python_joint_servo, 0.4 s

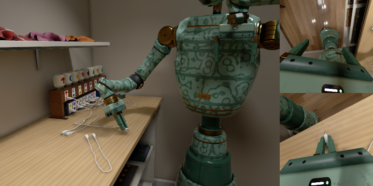R joints 13 34 -7 94 106 -119 -45, 394 -290 33, -5 50 -87, 99 11 0, 11. L joints 117 42 -87 133 -102 112 -125, 295 141 358, 0 0 -100, 0 -100 0, 110. Torso joints 407. Base. Camera 1132 300 412, -81 -55 -22, -56 83 0
right.servo_j([0.234, 0.599, -0.119, 1.633, 1.843, -2.073, -0.778])
right.gripper.move(0.011)
left.servo_j([2.042, 0.734, -1.518, 2.320, -1.772, 1.953, -2.177])
left.gripper.move(0.110)
torso.move(0.407)
base.move(0.000, 0.000, 0.000)

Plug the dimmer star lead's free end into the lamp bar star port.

right.servo_j([0.085, 0.637, 0.029, 1.781, 1.803, -1.962, -0.599])
right.gripper.move(0.000)
left.servo_j([2.043, 0.735, -1.518, 2.320, -1.771, 1.954, -2.177])
